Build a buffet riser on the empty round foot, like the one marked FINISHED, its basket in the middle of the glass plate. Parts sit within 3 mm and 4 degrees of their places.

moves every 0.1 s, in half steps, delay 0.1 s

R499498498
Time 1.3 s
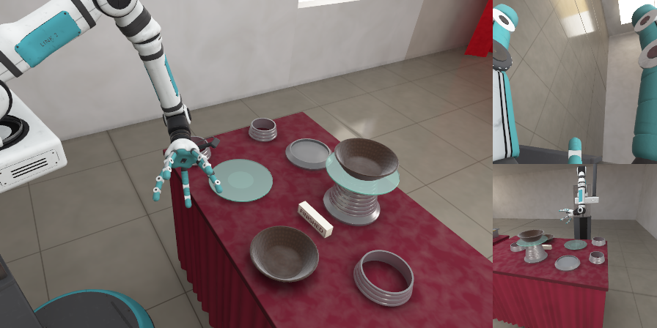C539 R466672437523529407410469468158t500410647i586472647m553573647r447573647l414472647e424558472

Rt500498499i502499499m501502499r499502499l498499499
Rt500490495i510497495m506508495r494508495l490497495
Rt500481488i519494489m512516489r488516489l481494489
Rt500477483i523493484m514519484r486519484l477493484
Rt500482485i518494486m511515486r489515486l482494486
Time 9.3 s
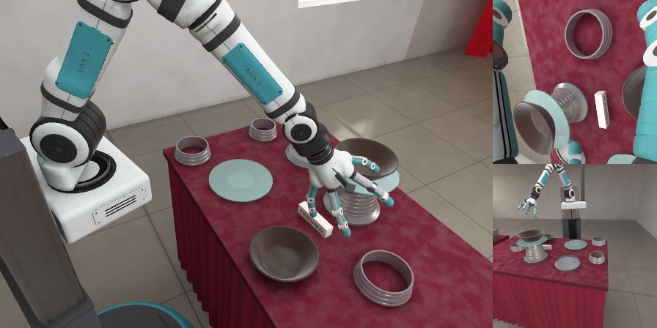C539 R565654409558581500434547559158t500405644i590471644m556577644r444577644l410471644e453534409

R497536499e498540501
R497538499e500540500
R497540499e502540499
R497538499e500540500
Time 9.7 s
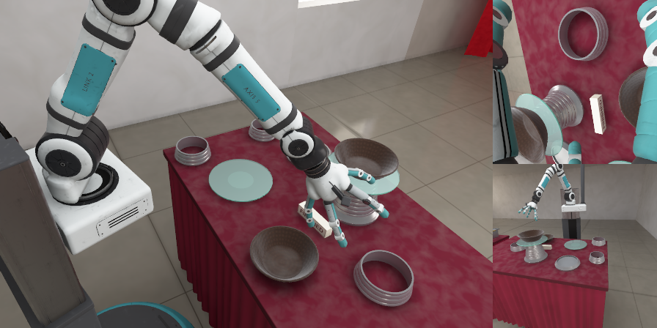C539 R565663409558581500434547559158t500405644i590471644m556577644r444577644l410471644e453543409

R499538498e500540500
R499536498e500540500
R498538501e500540500
R498536501e498540501
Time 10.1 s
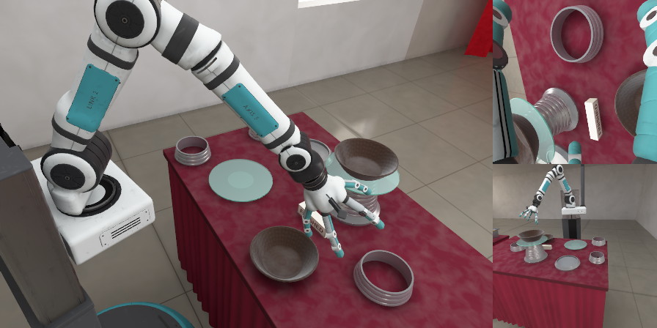C539 R565670409558581500434547559158t500405644i590471644m556577644r444577644l410471644e453552409

R497538499e500540500
R499538498e500540500
R497540499e500540500
R497538499e500540500
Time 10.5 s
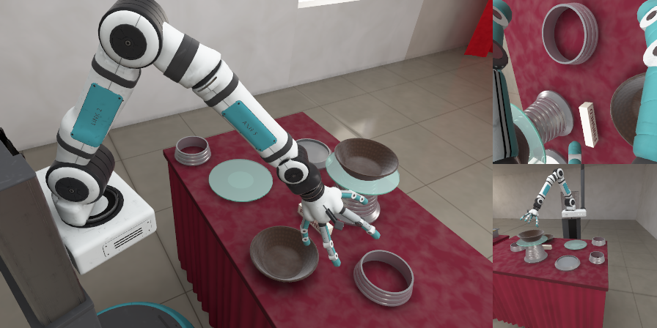C539 R565681409558581500434547559158t500405644i590471644m556577644r444577644l410471644e453561409

R497534499e498538501
R499534498e498538501
R500536500e498540501
R498530501e494540501
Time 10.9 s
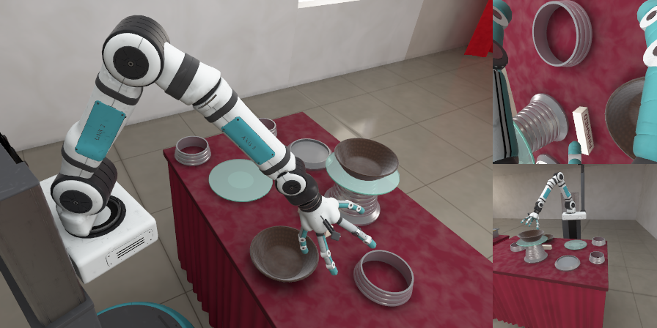C539 R565688409558581500434547559158t500405644i590471644m556577644r444577644l410471644e453570409

R497520499e491530500
R497510499
hold
hold
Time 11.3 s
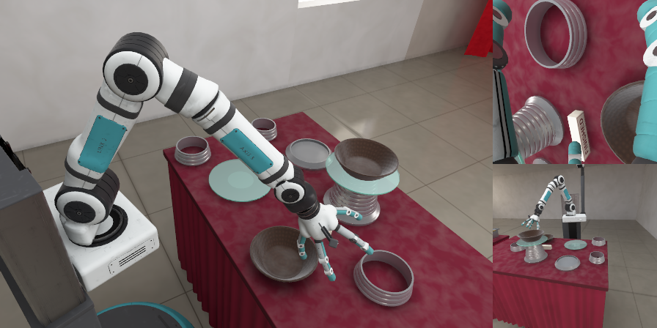C539 R565692409558581500434547559158t500405644i590471644m556577644r444577644l410471644e452574409

R518504501501500502500
R542510500500500504500
R564518501500500504500
R579522503501500506500
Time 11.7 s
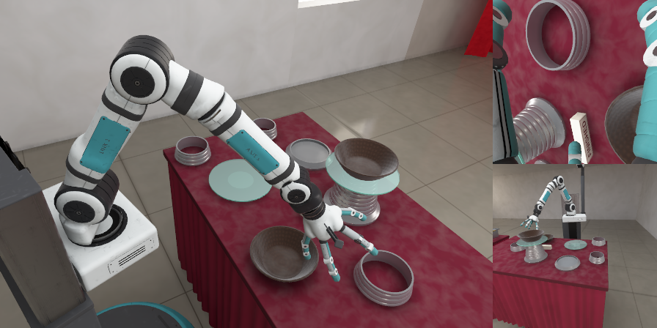C539 R574694409556583500433545559158t500405644i590471644m556577644r444577644l410471644e460578409

R588522504499500507500
R592522504500498509500
R583522503500498515500
R574518503499500522500
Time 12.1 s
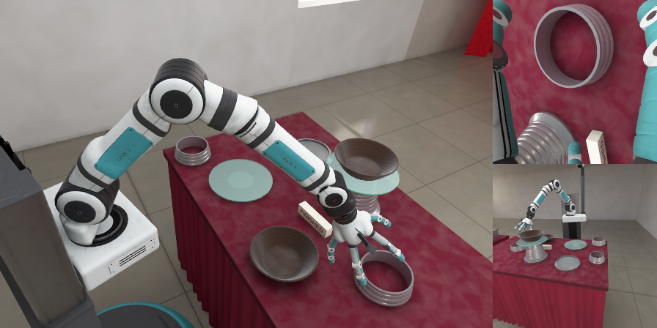C539 R591699410550587501429540558158t500405644i590471644m556577644r444577644l410471644e476591409

R563518504499500527500
R554522502499500527500
R542524500500500524500
R529526500499500522500
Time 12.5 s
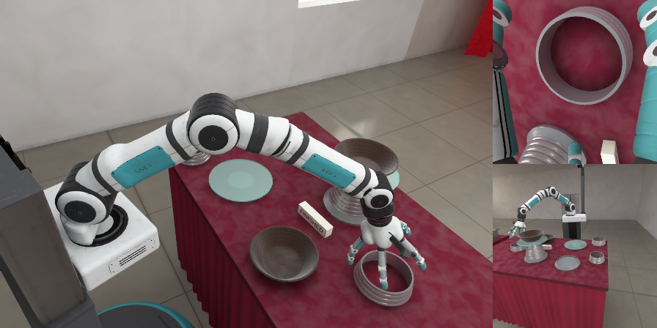C539 R604705411531595500423525558158t500405644i590471644m556577644r444577644l410471644e491611410

R516526501499500518500
R505516502500500509500
hold
hold
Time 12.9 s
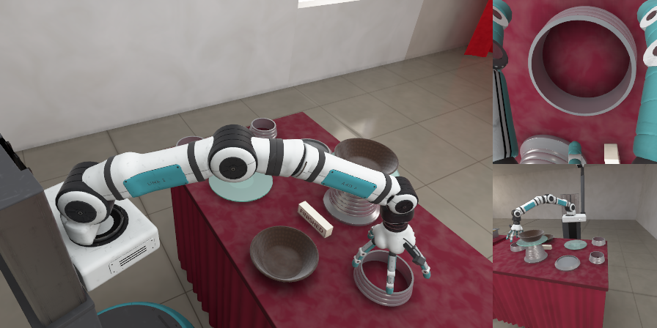C539 R607710411520598500420516558158t500405644i590471644m556577644r444577644l410471644e496621410

hold
R498502501
R499520498
R501540497
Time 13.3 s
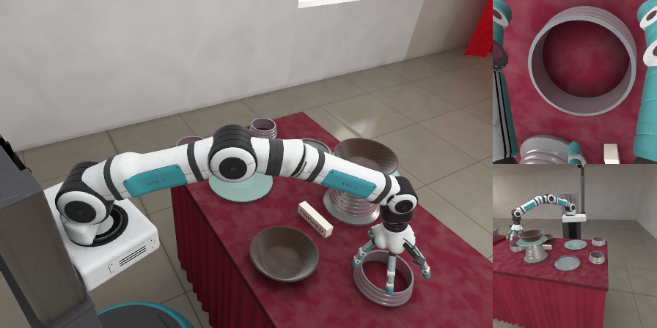C539 R607712411520598500420517558158t500405644i590471644m556577644r444577644l410471644e496622410

R499554498
R497560499t500505502i498501501m499499501r501499501l502501501
R497552499t500503502m499498501r501498501
R498538501502500499500t500509503i489504504m494491504r506491504l511504504
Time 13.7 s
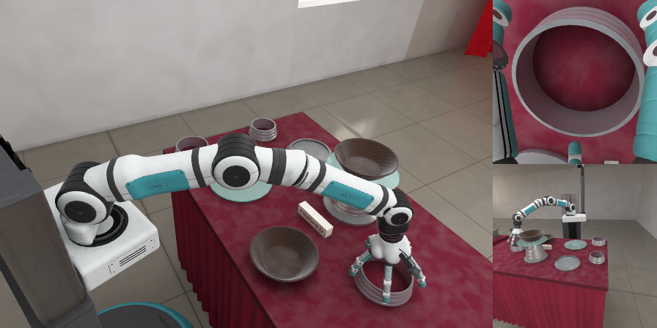C539 R607724410520598500420517558158t500408646i589471645m555576645r445576645l411471645e498629410

R496518502t500499500i499500501m499499501r501499501l501500501
Rt500502501i495502502m497496502r503496502l505502502
R497496499t500498500i502499500m501501500r499501500l498499500
Rt500499500i499500500m499498500r501498500l501500500
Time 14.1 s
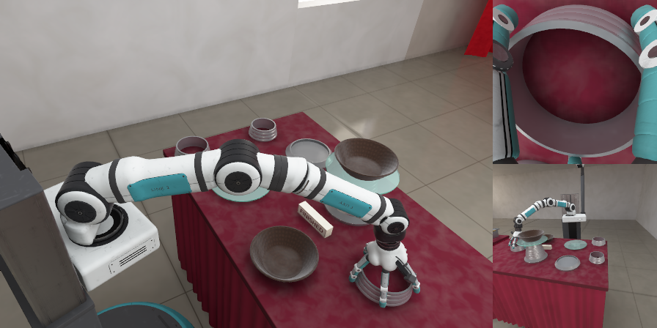C539 R607727411521598501420516558158t500410647i584473647m553572647r448572647l415472647e499630409

Rt500502500i496501500m497496500r503496500l499500500
Rt500507500i492503500m495493500r505493500
Rt500510500i491503499m500501500r500501500
Rt500506500i501500500m499499501r501499501l502501501
Rt500511504i482506505m486480505r515480505l523507506
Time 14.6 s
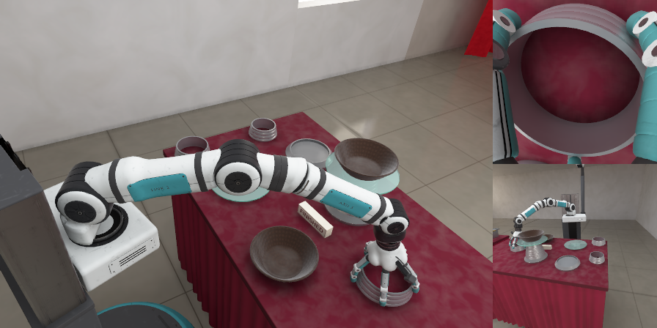C539 R607727411520598501420516558157t500416647i579475646m551571646r448571646l414472647e499630409

Rt500524505i460512504m471460503r530459503l544514506
Rt500537504i444518498m462449497r538448497l558519501
Rt500538503i445520497l556520501
Rm462453497
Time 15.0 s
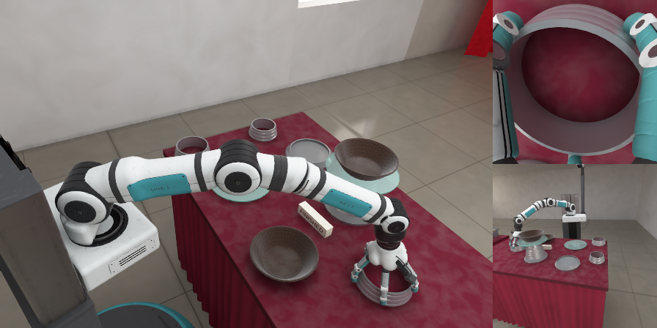C539 R607727411520598500420516558152t500416648i578474648m550567647r451568647l418473648e499630409

Ri446520497
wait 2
R498480501
R495456503
R484432512499502498500i447521497m461453497l555521501
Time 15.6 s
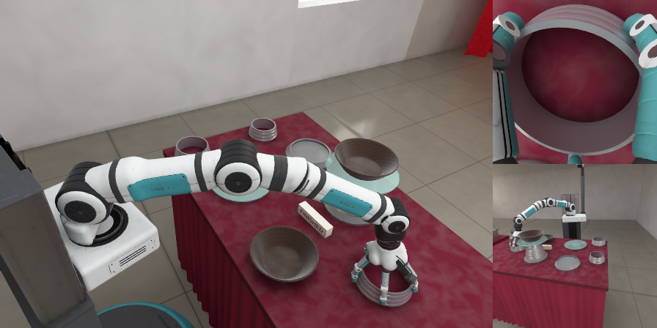C539 R607725411520598500420516558152t500417648i578475648m550567647r451568647l419473648e498628409

R470424525500504500500
R453424542
R438432551501504502500
R427444556
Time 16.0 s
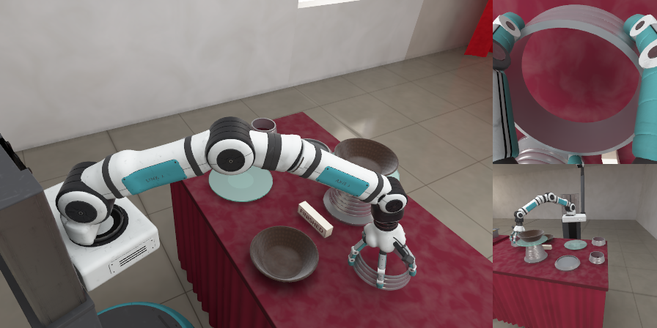C539 R598708419520598500422516560152t500417648i578475648m550567647r450569647l418473648e490609413

R420456555501504502500
R411468550501506502500
R405478546501506502500
R402488545501506502500i448522497m460453496r537448496
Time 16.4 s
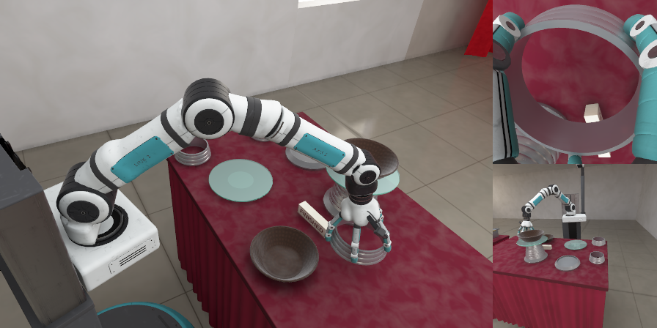C539 R581702429519598500424515563152t500417648i578475648m550567647r450569647l418473648e477592418

R404494545
R411496555499502503500r536449496
R421496567
R441496582501498502500r536450497l554522501
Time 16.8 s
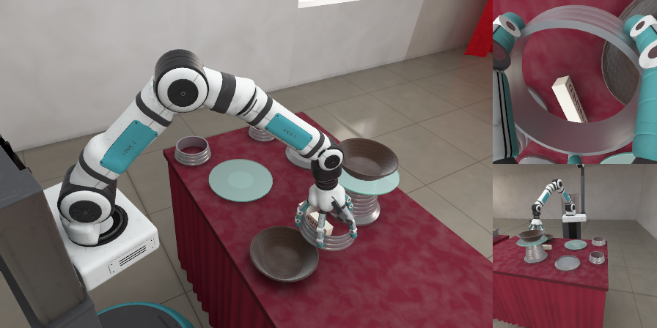C539 R561701441519598499426515565152t500417648i578475648m550568647r450568647l418473648e465583422

R457496593501496502500
R454496592500494500500
R442498584500492500500
R437496569501492502500
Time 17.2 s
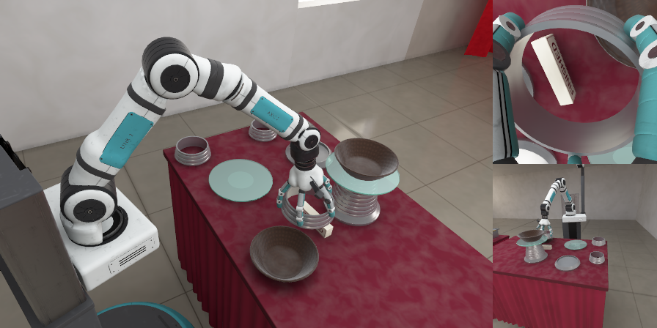C539 R550701460519598499423515562152t500417648i578475648m550568647r450568647l418473648e460581429

R442496556503494501500
R453496542502494499500
R464498528
R482496513501498502500i449522498m460452496r537449497l554523501
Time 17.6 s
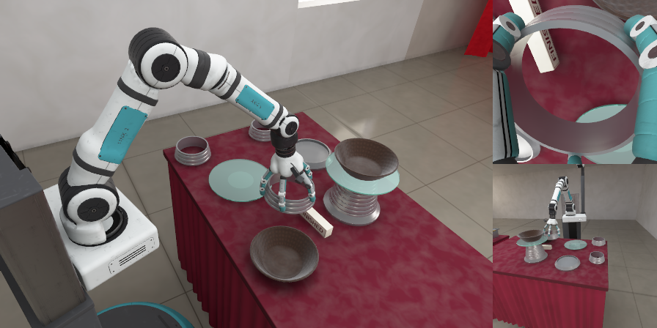C539 R539701472519598500420515559152t500417648i578475648m550568647r450568647l418473648e455579432

R495496503
hold
hold
hold
